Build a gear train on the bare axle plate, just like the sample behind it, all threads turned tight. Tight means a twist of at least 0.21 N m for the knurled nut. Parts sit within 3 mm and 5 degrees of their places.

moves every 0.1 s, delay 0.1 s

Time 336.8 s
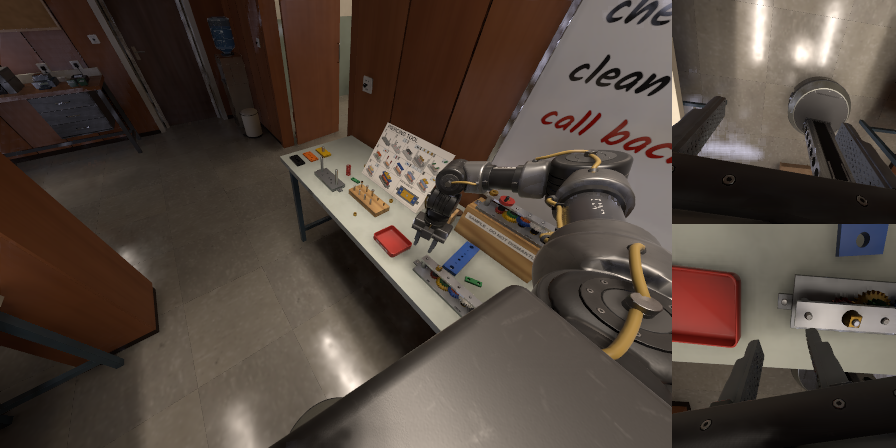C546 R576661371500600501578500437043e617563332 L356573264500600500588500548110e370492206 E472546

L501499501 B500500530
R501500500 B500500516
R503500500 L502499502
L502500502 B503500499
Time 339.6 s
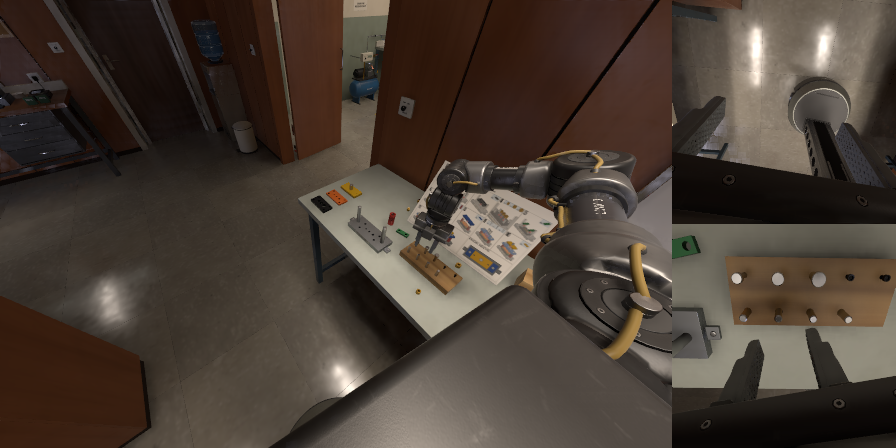C546 R577661371500600500578500437043e615563334 L356573265500600500588500548110e370492204 E472546

B577499487
B578499486
B576499486
B576499486
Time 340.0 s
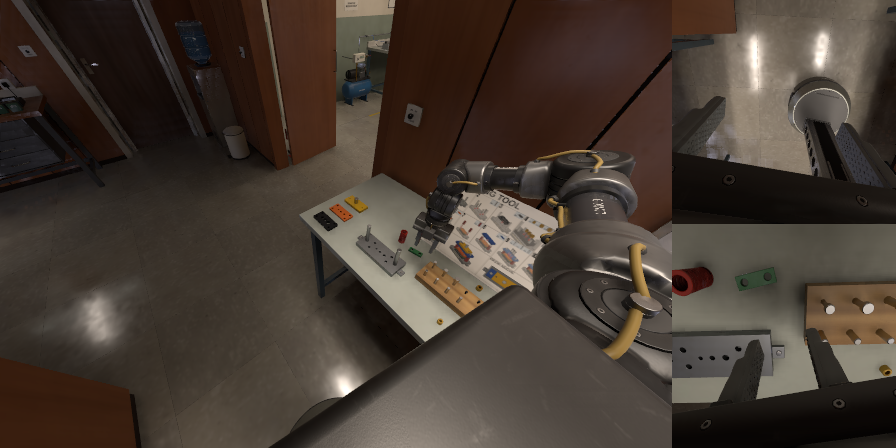C546 R577661370500600500578500437043e617563330 L356573265500600500588500548110e372492199 E472546

B574499486
B572499487
B571499487
B567499488
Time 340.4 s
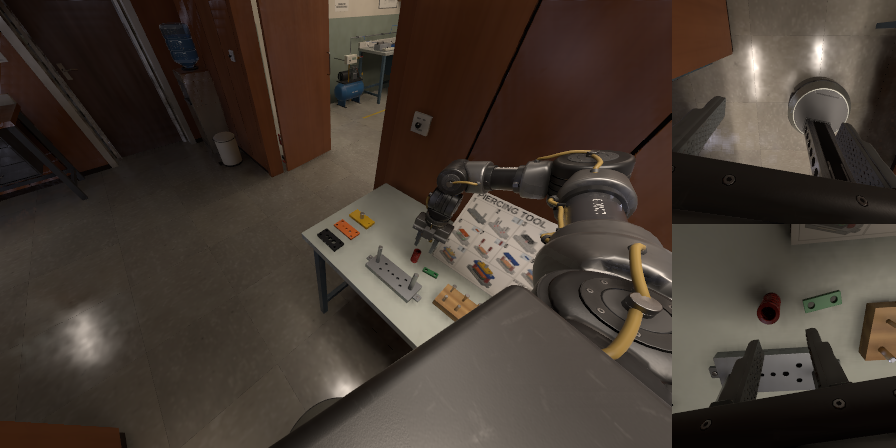C546 R577661370500600500578500437043e617563331 L356573265500600500588500548110e372492200 E472546

B565499489
B563499489
B560499489
B556499490
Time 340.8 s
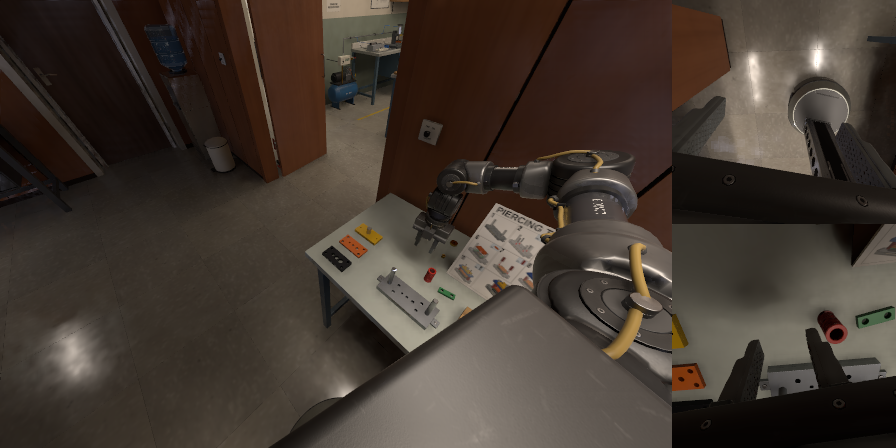C546 R577661370500600500578500437043e616563331 L356573265500600500588500548110e371492200 E472546

B552500492
B548500492
B543500492
B539500492
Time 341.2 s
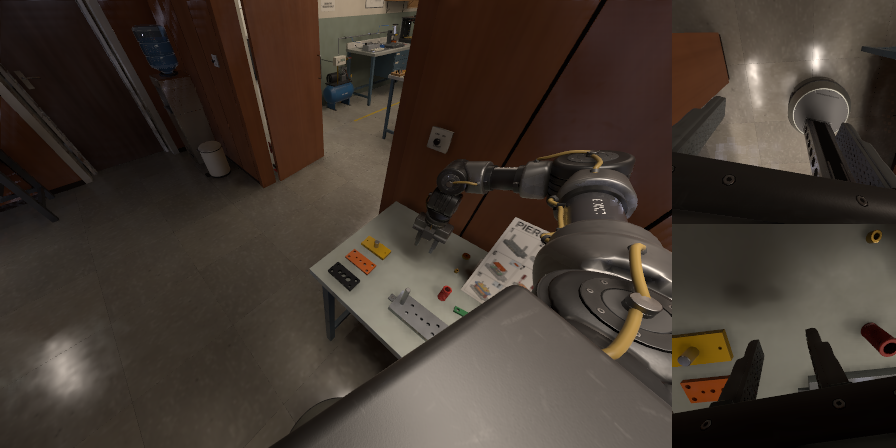C546 R577661370500600500578500437043e616563331 L356573265500600500588500548110e371492200 E472546

B536500493
B531500494
B527500495
B521500496
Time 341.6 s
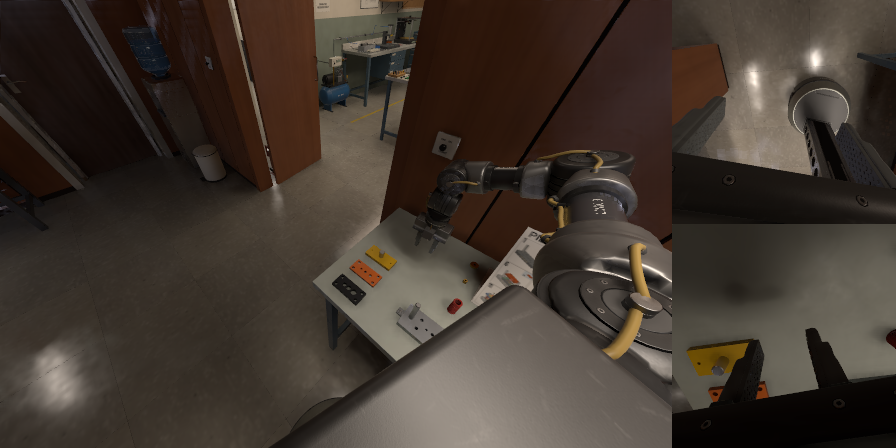C546 R577661370500600500578500437043e616563332 L356573265500600500588500548110e371492202 E472546

B516500496
B512500497
B507500498
hold
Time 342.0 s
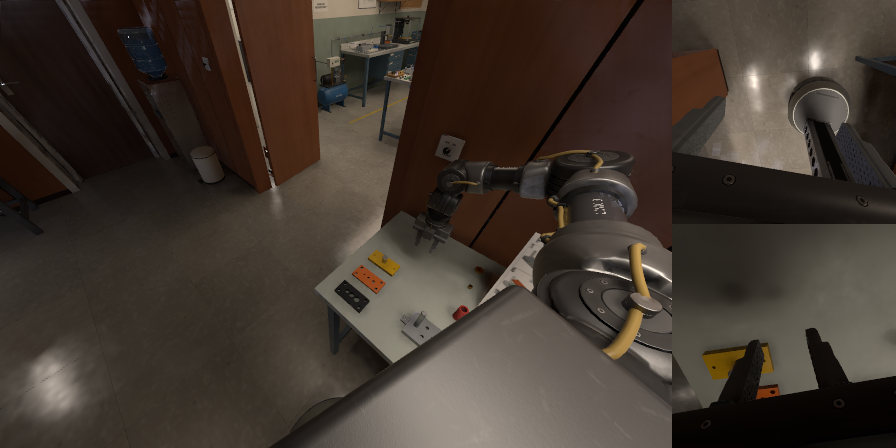C546 R577661370500600500578500437043e616563333 L356573265500600500588500548110e370492203 E472546

hold
hold
R510499501500491500500
R520500503500480500500
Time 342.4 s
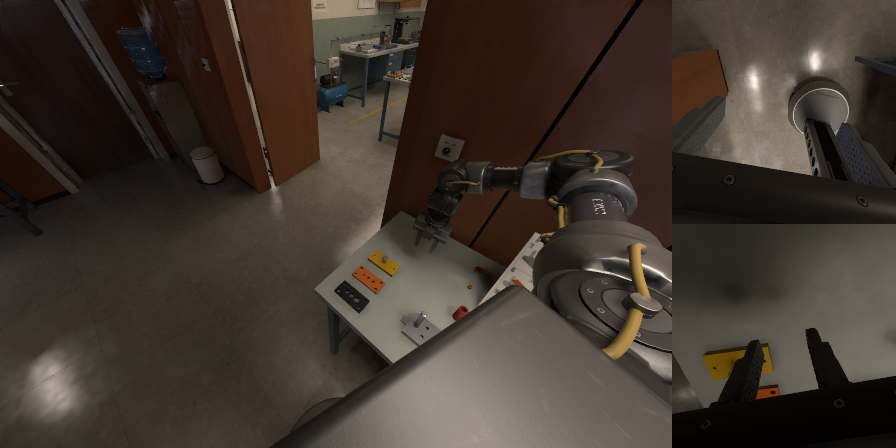C546 R577661371500600500578500438043e615563334 L356573265500600500588500548110e370492204 E472546

R533500505500467500500
R542500506500459500500
R548500507500455500500
R549500507501453500500
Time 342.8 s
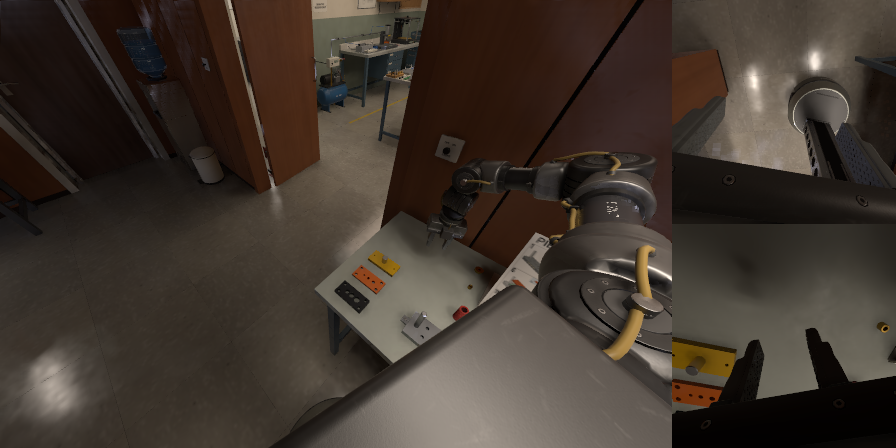C546 R591661373500600500598500480043e620562330 L356573265500600500588500548110e370492203 E472546

R548499507501452500500
R548499507501451499500
R546499507500453499500
R543500506500457499500
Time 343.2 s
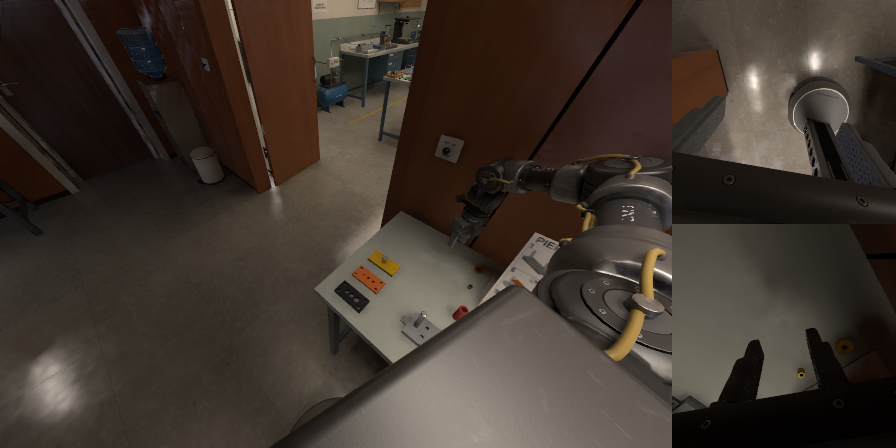C546 R610661376500600500590500543043e624561325 L356573265500600500588500548110e370492204 E472546

R534500505500466500500
R524500503500476500500
R512499502500487500500
R504499501
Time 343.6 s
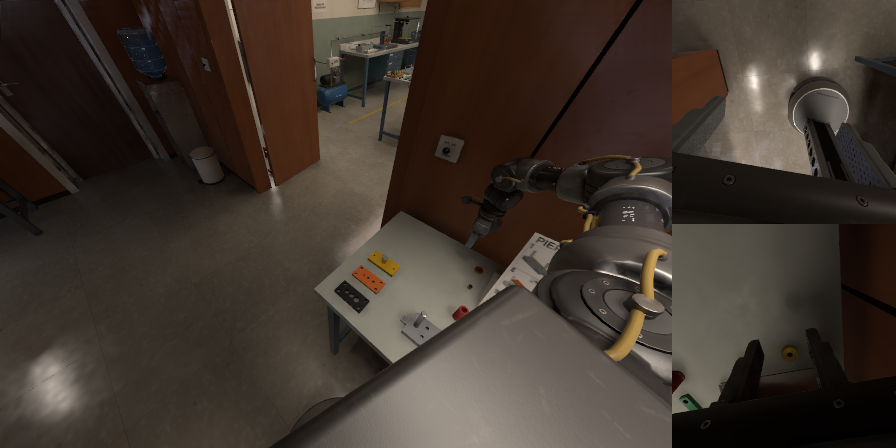C546 R622661378500600500564500577043e625561324 L356573265500600500588500548110e369492204 E472546

hold
hold
hold
R508504494
R516507488
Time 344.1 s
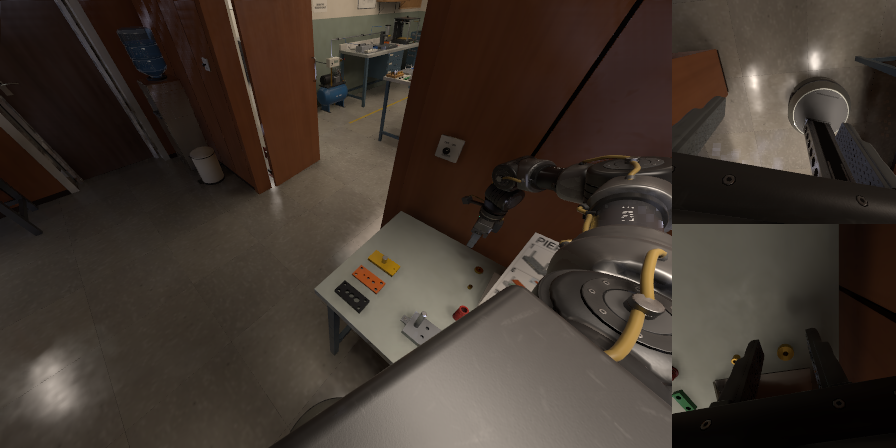C546 R623661378500600500562500578043e625561325 L356573265500600500588500548110e370492204 E472546

R525512481500500499500
R527515477499500498500
R521516477497500495500
R510514481495500493500
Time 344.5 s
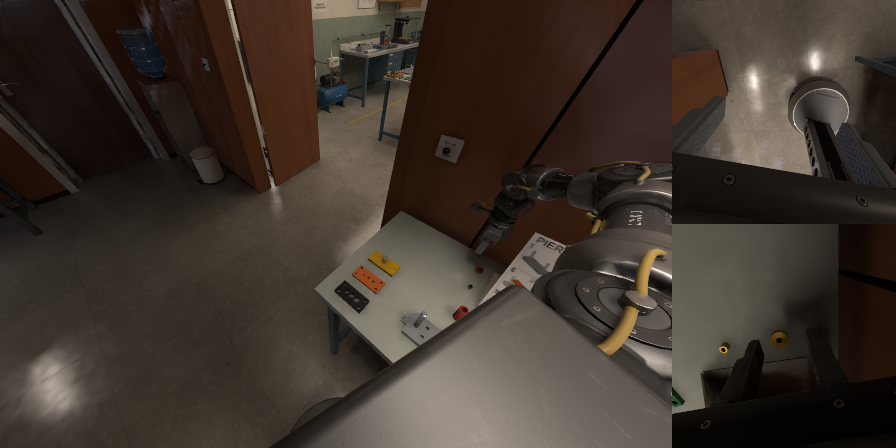C546 R631665372501600499563500578043e628562321 L356573265500600500588500548110e370492204 E472546

R501510486494500493500
R498507490495500494500
R499504494
Re498497503
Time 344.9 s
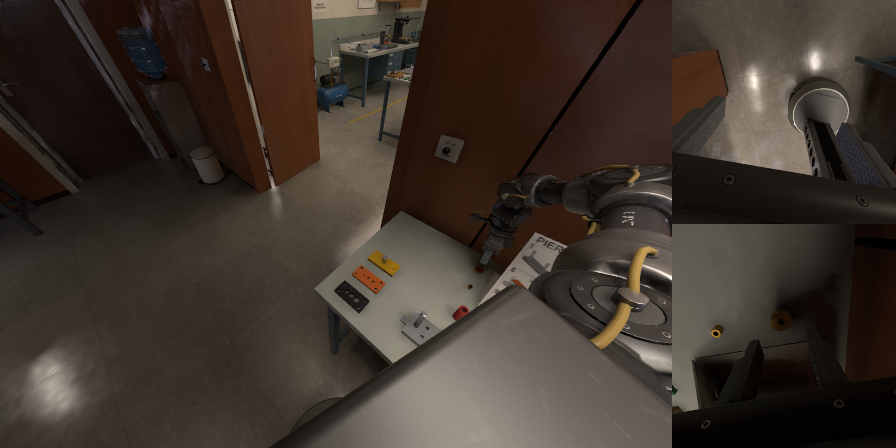C546 R634670365510599493563499578043e627563322 L356573265500600500588500548110e370492203 E472546

R501500499
hold
hold
R500508500
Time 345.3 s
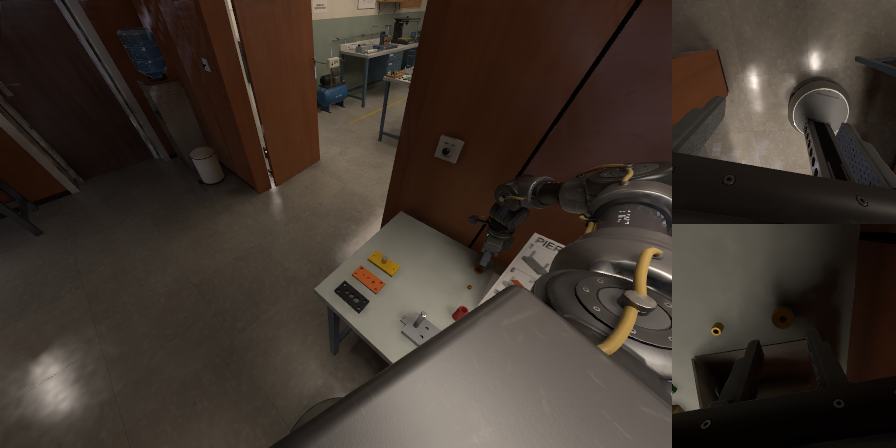C546 R633671365511599492563499578043e626563323 L356573265500600500588500548110e369492204 E472546

R501516499
R501521498499500500500
R502521499
R502522499
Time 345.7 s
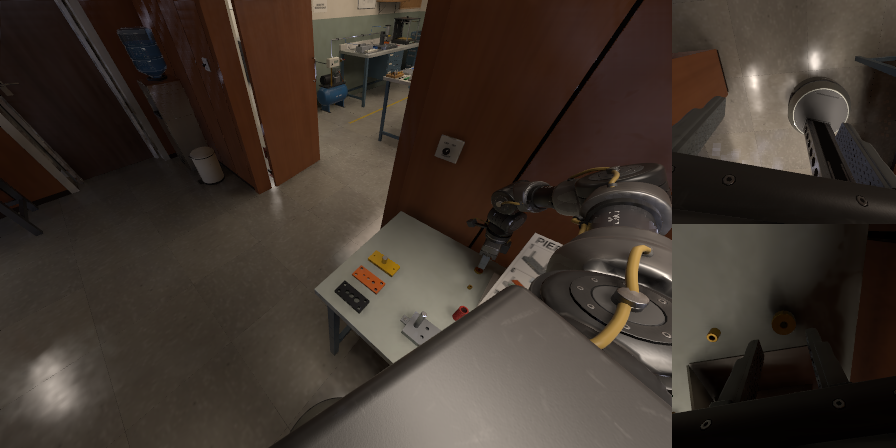C546 R634676364511599491563500578043e624565324 L356573265500600500588500548110e370492204 E472546

R502521499
R501518499
R501515499
R501512499
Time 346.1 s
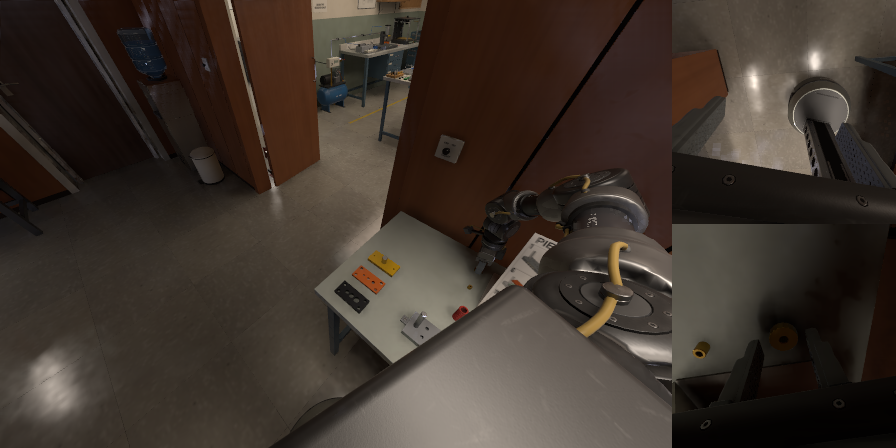C546 R635684364511599491563500578043e621570327 L356573265500600500588500548110e369492204 E472546

R501509499
hold
R500501500
hold
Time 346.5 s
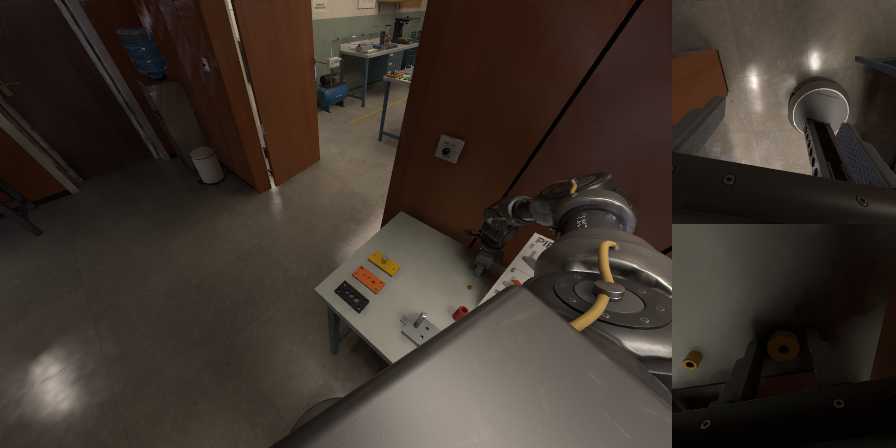C546 R635688364511599491563500578043e619573328 L356573265500600500588500548110e369492204 E472546

hold
R500500500500500500476
hold
hold
hold
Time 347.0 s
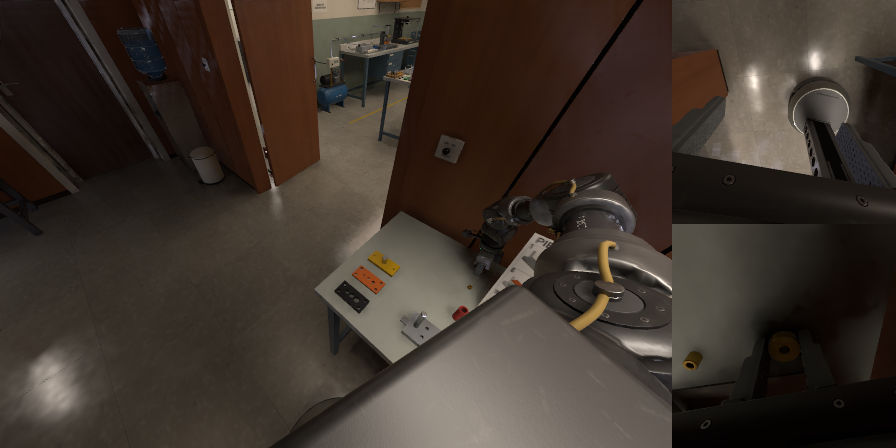C546 R635688364511599491563500578029e619573328 L356573265500600500588500548110e370492204 E472546

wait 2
R500495500
R499487500
R498479501
R498474501
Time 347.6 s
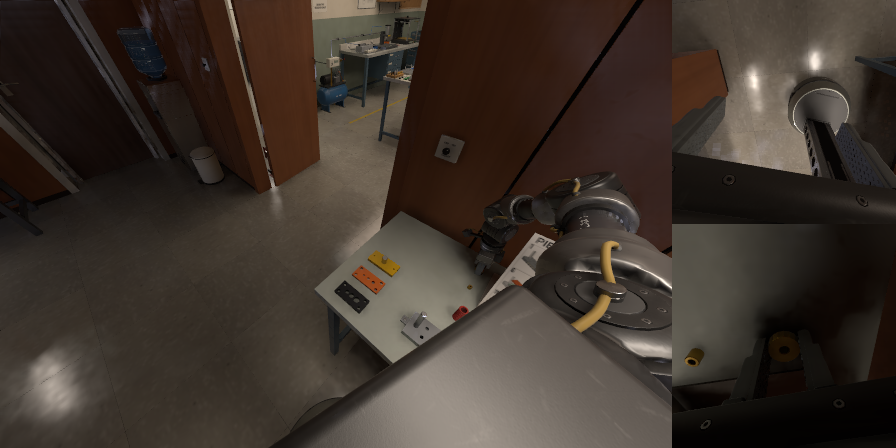C546 R635686364511599491563500578029e620571327 L356573265500600500588500548110e369492203 E472546

R498471502501500501500
R497467504
R498466508503500504500
R500468515506500508500
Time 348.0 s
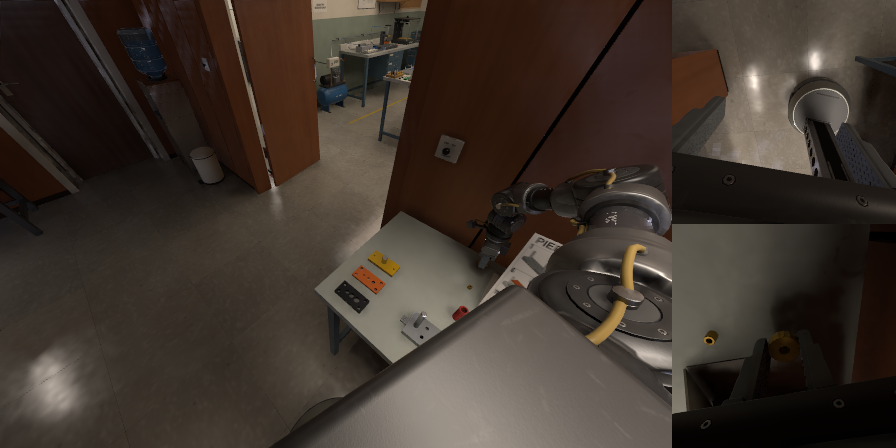C546 R634675365510599492563499578029e625565324 L356573265500600500588500548110e369492204 E472546

R498467515507503509500
R491460511505508506500
R477464505502518502500
R459480503500531501500
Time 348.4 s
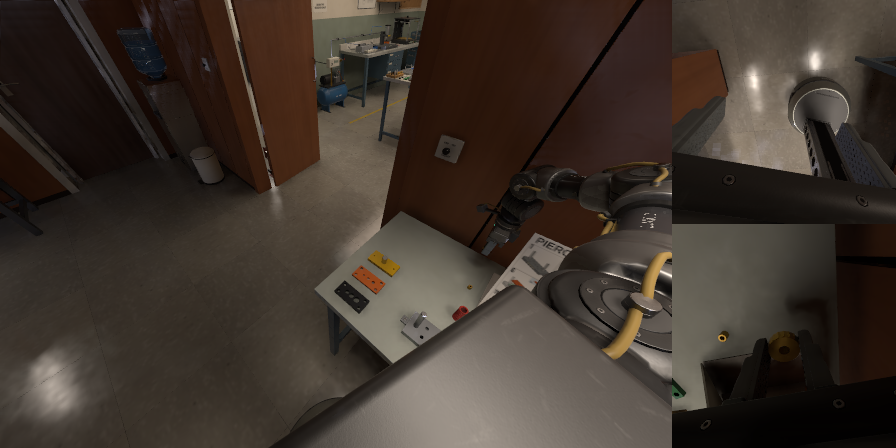C546 R632661370501600500566500575029e631560317 L356573265500600500588500548110e369492204 E472546

R445494503500541500500
R442500503499544500500
R441500503500545500500
R442500503500546501500
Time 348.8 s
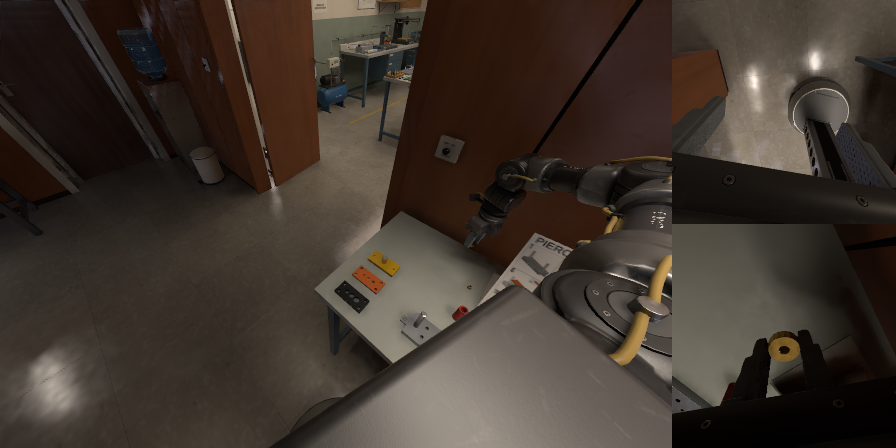C546 R614655371501600500594499535029e630559319 L356573265500600500588500548110e370492204 E472546

R443500502500545501500e481501523
R443500502500545501500e478500525
R442499503500545500500
R442500503500546500500
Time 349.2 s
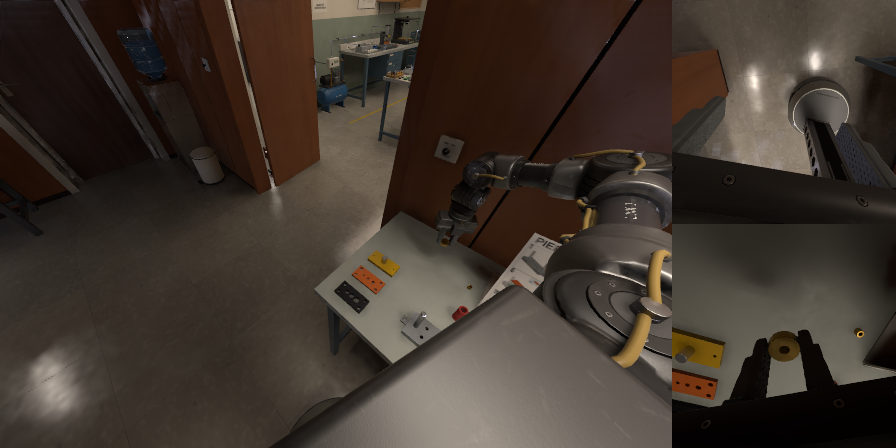C546 R590655372500600500596500473029e622559327 L356573265500600500588500548110e369492204 E472546

R443500503500544501500
R446500502500542501500
R454500502499536501500
R465499501500528500500
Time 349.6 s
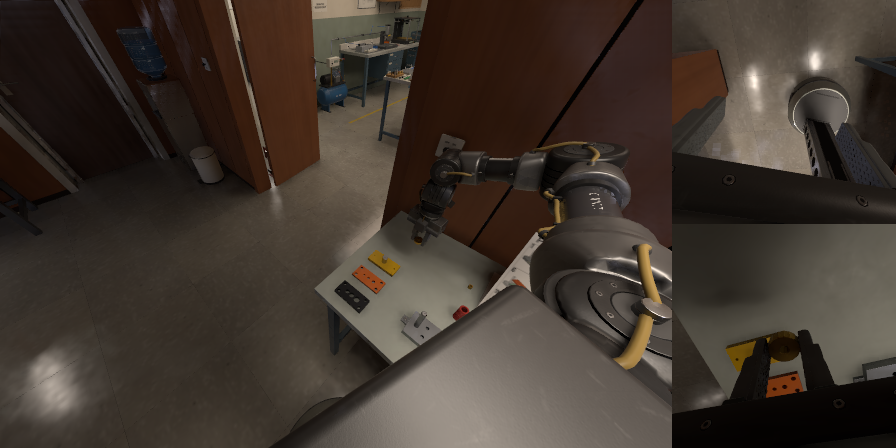C546 R568655372500600501564500423029e611561337 L356573265500600500588500548110e370492203 E472546

R479500500500518500500
hold
R499500500
hold
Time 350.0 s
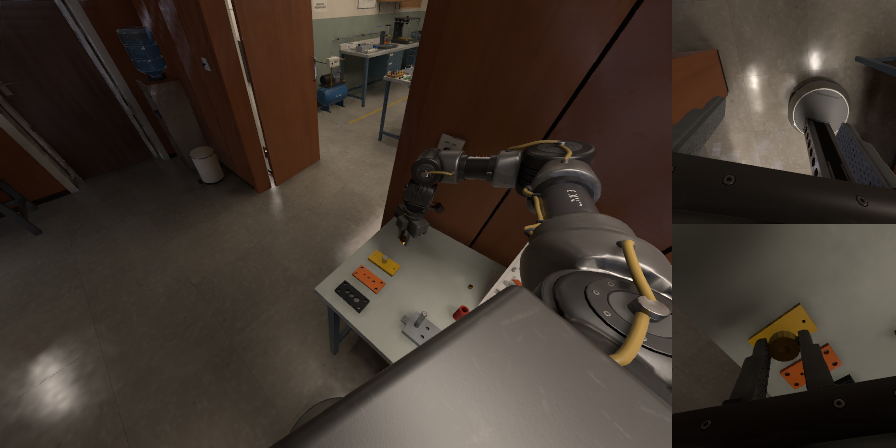C546 R558655373500600500540500408029e604562341 L356573265500600500588500548110e370492204 E472546

hold
hold
B496500502
B489500505
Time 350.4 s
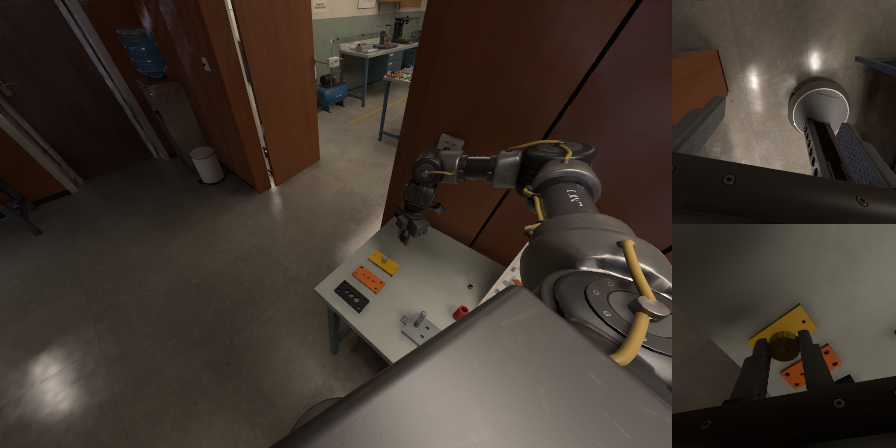C546 R558655373500600500540500409029e604562341 L356573265500600500588500548110e370492204 E472546

B480500509
B471500513
B463499517
B455499521
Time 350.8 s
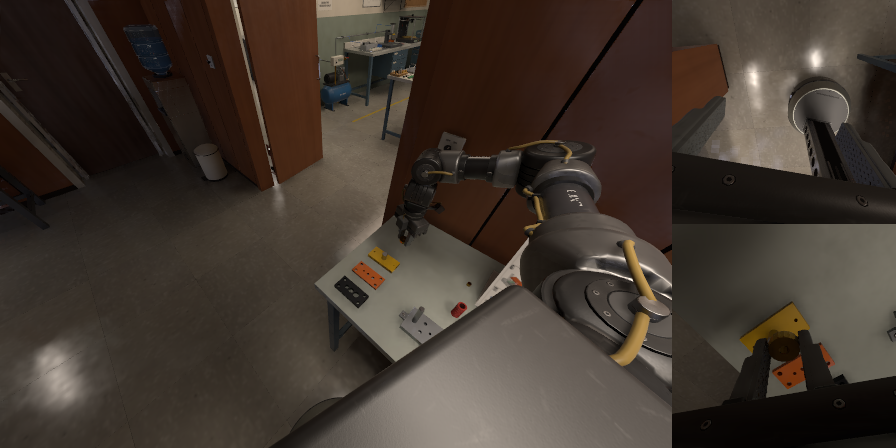C546 R558655372500600500540500409029e605562340 L356573264500600500588500548110e370492202 E472546

R499499499 L500499497 B448499523
B442499524
R500499499 B438498528
B434498530
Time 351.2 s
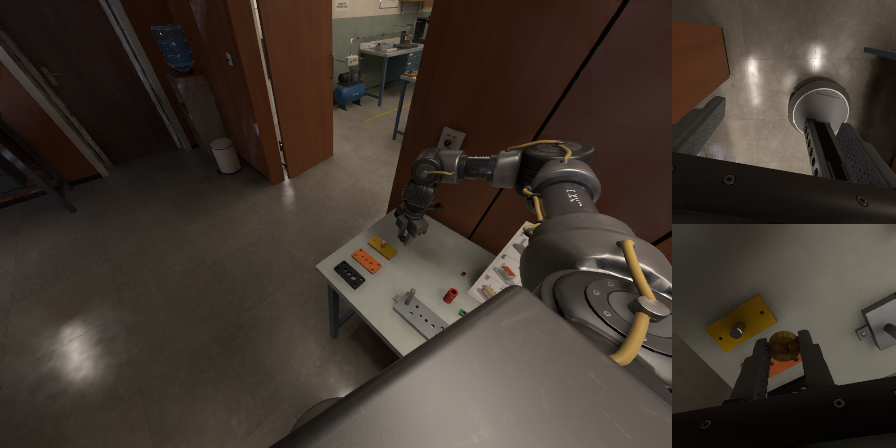C546 R558655373500600500540500409029e604562341 L356573264500600500588500548110e370492203 E472546

B430498530
B427498531
B427498533
B427498533
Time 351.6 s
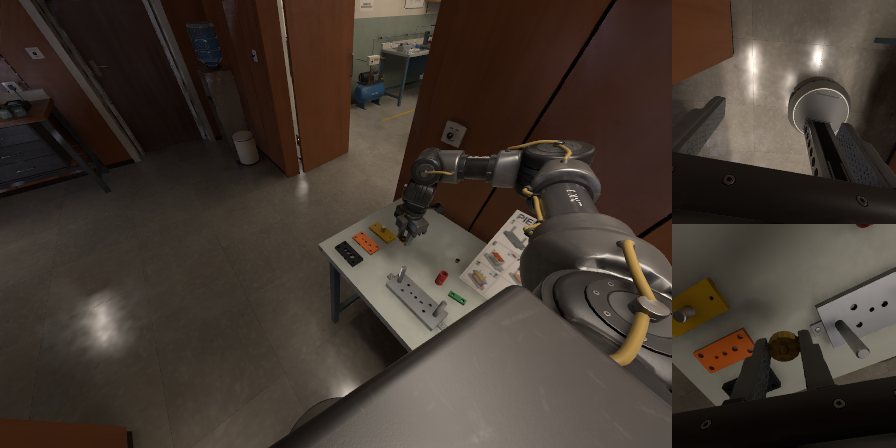C546 R558655373500600500540500409029e604562341 L356573264500600500588500548110e370492203 E472546

B427498532
B430498531
B432498530
B436498528
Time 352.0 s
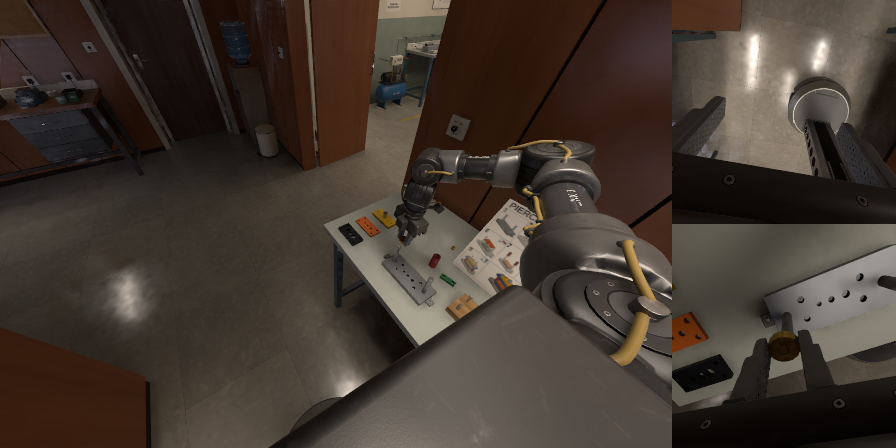C546 R558655373500600500540500409029e604562342 L356573264500600500588500548110e370492204 E472546

B442498525
B447499522
B454499519
B461499516
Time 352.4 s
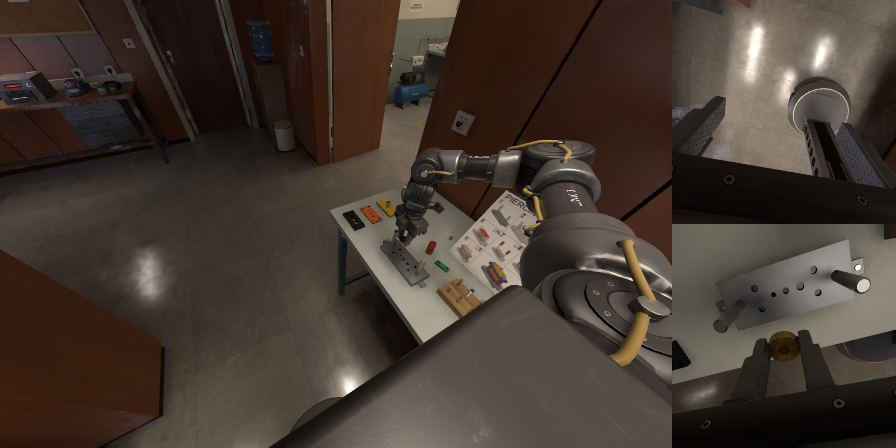C546 R558654373500600501540501409029e604562342 L356573265500600500588500548110e370492204 E472546

R500501501 L500501503 B470499514
L499501503 B478500509
B486500505
B493500502
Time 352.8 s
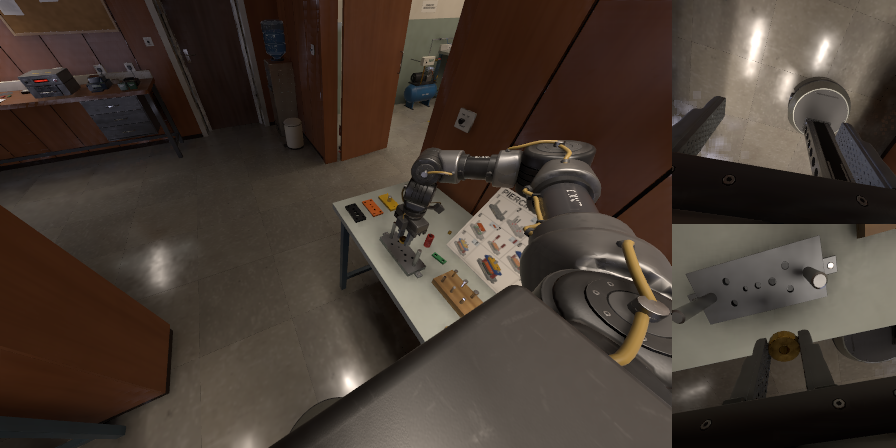C546 R558654373500600501540501409029e604562342 L356573265500600500588500548110e369492204 E472546

B494500495
B487500484
B476500470
R504498497 L504498496 B466501458
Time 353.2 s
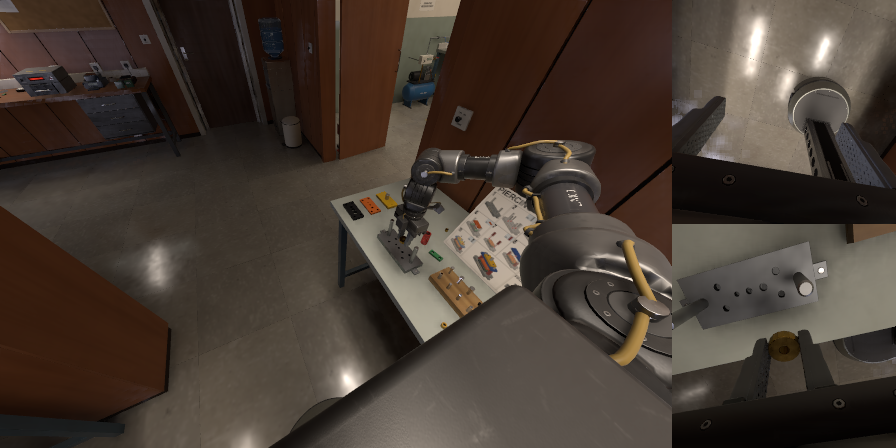C546 R559655372501600500540500409029e608562337 L356573264500600500588500548110e372492202 E472546

R506497495 B457502446
L505497497 B450503438
R502499498500501500500 B443503432
R500500500500501500500 B438504425
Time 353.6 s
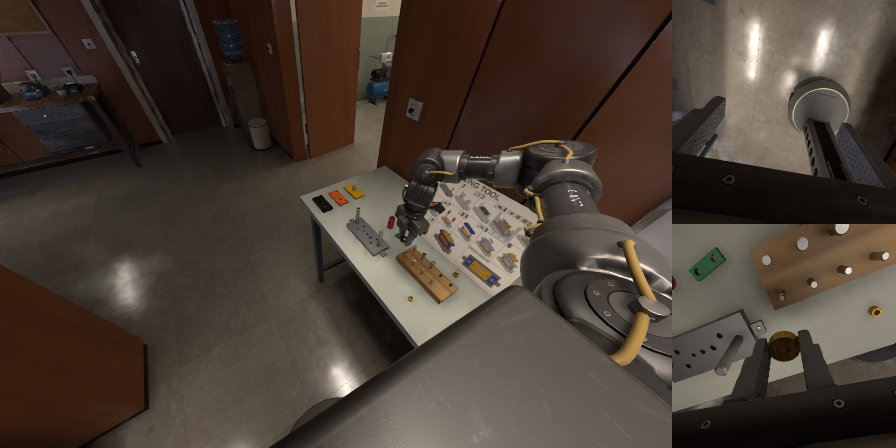C546 R558655373500600500540500408029e609562335 L356573265500600500588500548110e371492205 E472546

L499500498 B436505421
B433505418
B432505420
R500498498 B433505420
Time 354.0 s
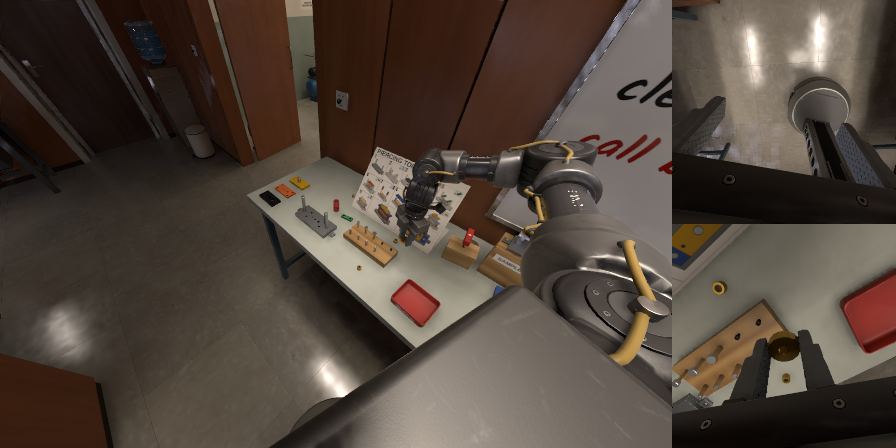C546 R559655373500600500540500408029e605562341 L357573265500600500588500548110e370492204 E472546

B436505422
B440504429
B446504437
R496500501 B453503445
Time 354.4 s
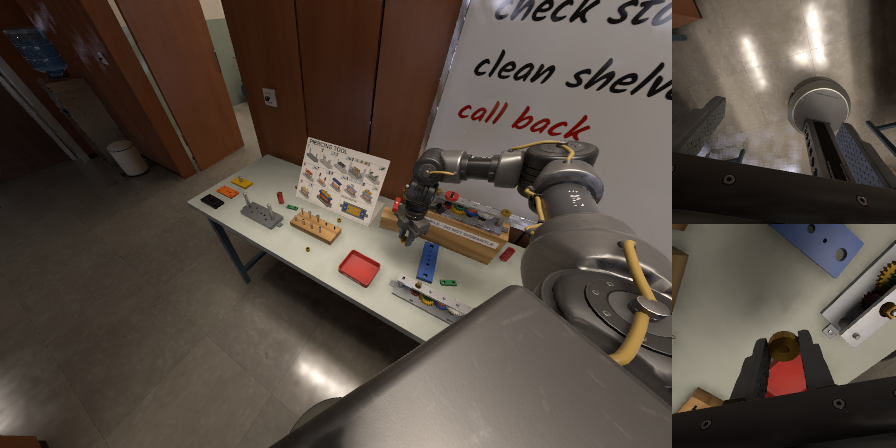C546 R558655373500600500540501408029e604562341 L356572265500600500588500548110e369492204 E472546

B462502455
L497501501 B470502466
B480501476
R497500502 L497502501 B490501489
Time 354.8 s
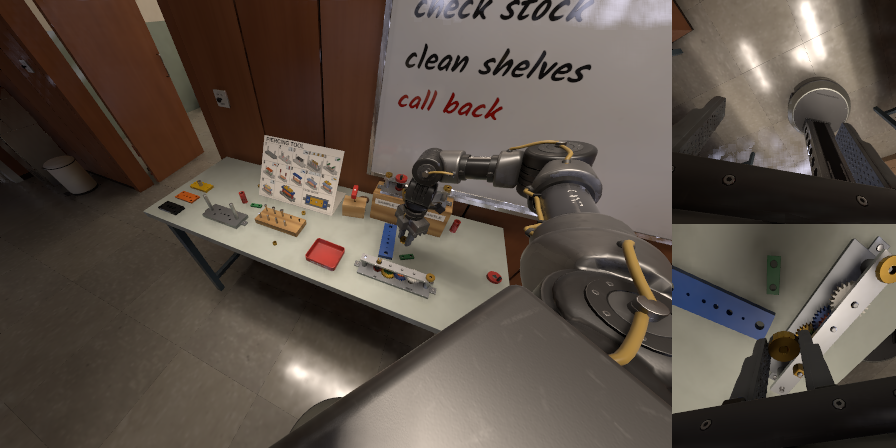C546 R558655373500600500540501408029e605562341 L356572265500600500588500548110e370492205 E472546

R496500502 L497502501
hold
hold
hold
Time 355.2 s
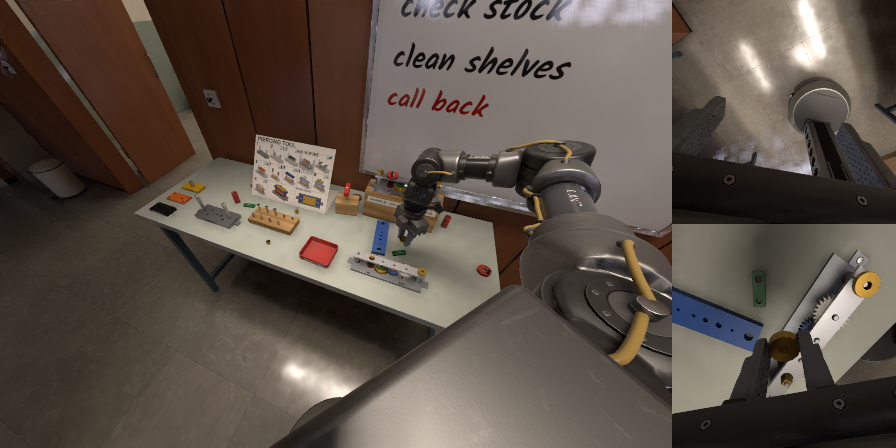C546 R558655373500600500540500408029e604562341 L356573265500600500588500548110e370492204 E472546

hold
hold
hold
hold
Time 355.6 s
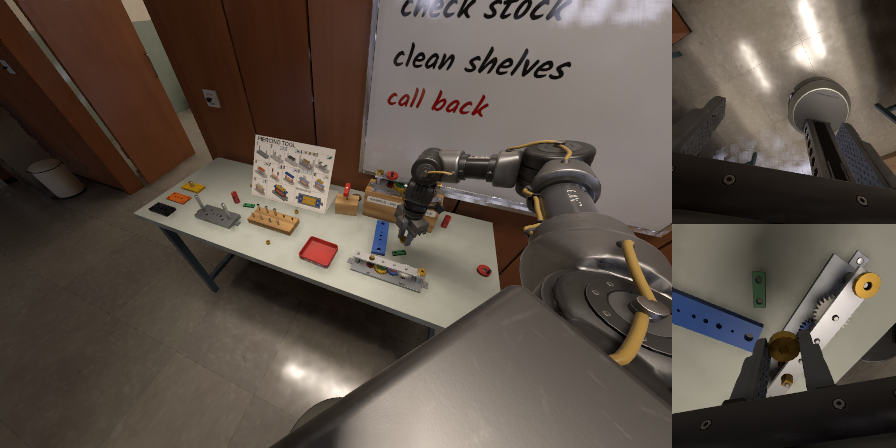C546 R558655373500600500540500408029e604562342 L356573265500600500588500548110e369492204 E472546

R489500500500505500500
R479500500500511500500
R466499500500518500500
R457499500500522500500e467501517
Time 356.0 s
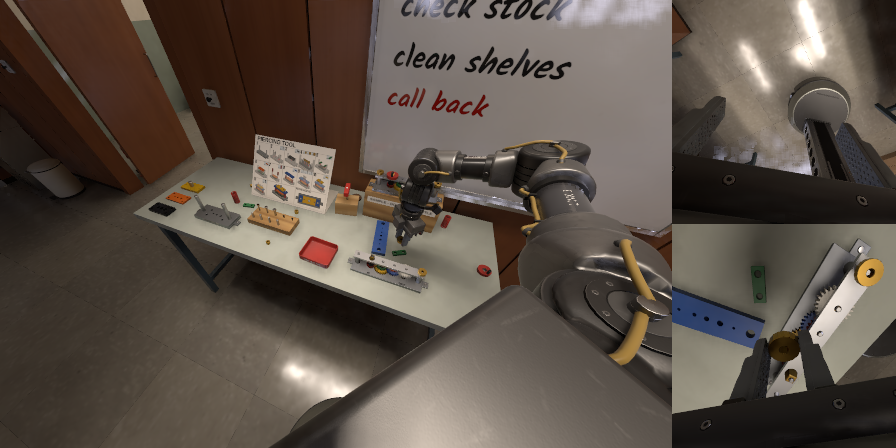C546 R554655373500600500533500406029e602563343 L356573265500600500588500548110e370492204 E472546

R450500500500525500500e460499519
R448500501500526500500e457499518
R447499501500526500500e454496517
R449500500500526500500e454497514
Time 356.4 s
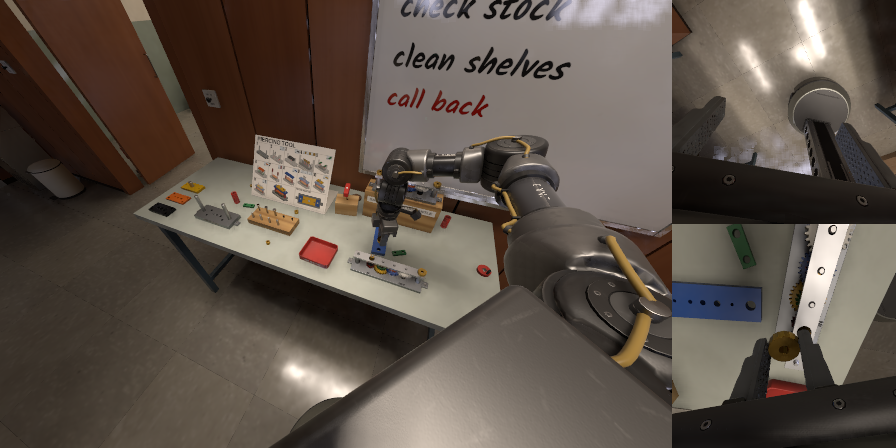C546 R534655373500600500496500400029e582563351 L356573265500600500588500548110e370492204 E472546

R456507500500523501500e460503510
R464515500500519501500e466512506
R479520500500511500500
R490518501500505500500
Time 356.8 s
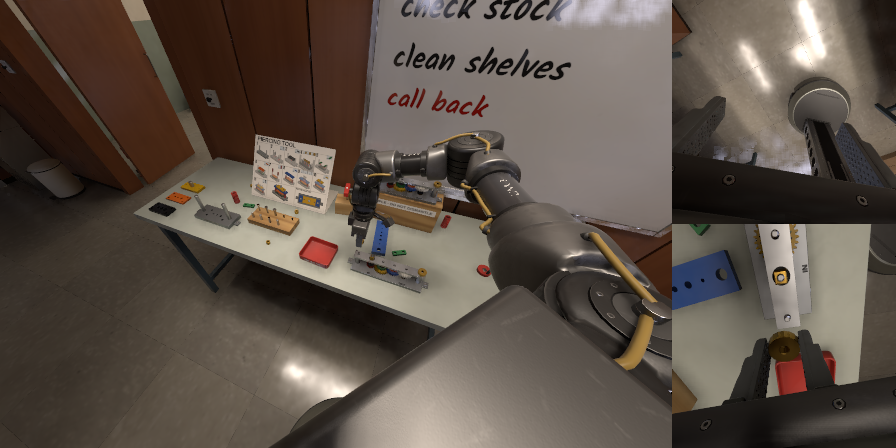C546 R518658373500600500469500405029e570564354 L356573265500600500588500548110e370492204 E472546

R499512500
hold
hold
hold
